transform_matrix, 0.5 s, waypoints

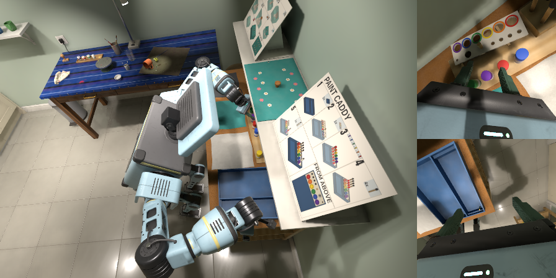R 469 -334 233, 0 0 -100, 0 -100 0, 110. L 517 331 121, 63 1 -78, -48 -78 -40, 57. Base. Camera 440 -489 1127, -16 52 -84, 99 11 -12
right matrix: 1.000 0.000 0.001 0.469 0.000 -1.000 0.000 -0.334 0.001 0.000 -1.000 0.233; gripper: 0.110
left matrix: 0.613 -0.477 0.630 0.517 -0.620 -0.785 0.009 0.331 0.490 -0.396 -0.777 0.121; gripper: 0.057
base: 0.000 0.000 0.000

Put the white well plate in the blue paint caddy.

left matrix: 0.330 -0.708 0.625 0.578 -0.904 -0.427 -0.007 0.341 0.272 -0.563 -0.780 0.093; gripper: 0.045
